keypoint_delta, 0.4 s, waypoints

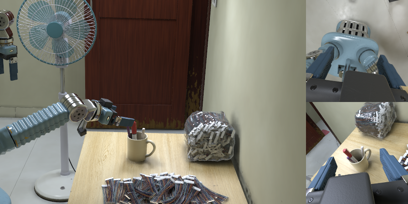R -87 651 1544, 65 38 66, 66 15 -73, 94. L -571 604 1826, 0 100 0, 72 0 -69, 94. Camera 1571, 1 36 93, 100 -4 0

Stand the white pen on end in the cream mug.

R500501502501501500501499500 L500500500
